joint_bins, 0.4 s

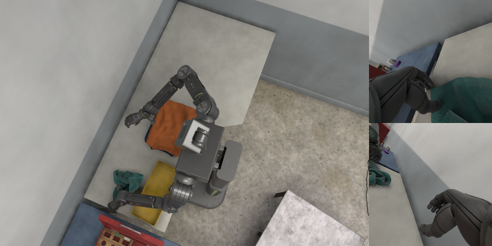R joints 56 50 -92 104 5 -21 64, 522 -97 982, 28 24 -93, 71 60 37, 37, tips 12 15 104, 18 64 105, 3 64 105, -10 64 102, -24 66 91. L joints 5 13 7 77 -14 -55 46, 482 399 818, 0 0 -100, -69 -73 0, 34, tips 13 -16 104, 17 -63 105, 3 -62 105, -11 -64 102, -24 -65 92. Torso joints 890. Base. Camera -8 285 2825, 11 -26 -96, -95 -31 -3

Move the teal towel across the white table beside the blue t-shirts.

128 128 128 128 128 128 128 116 128 128 128 128 128 128 128 128 128 128 128 128 128 128 128 129 128 128 123 127 132 129 108 128 128 128 128 128 128 128 128 128 128 128 128 128 128 128 128 128 128 128
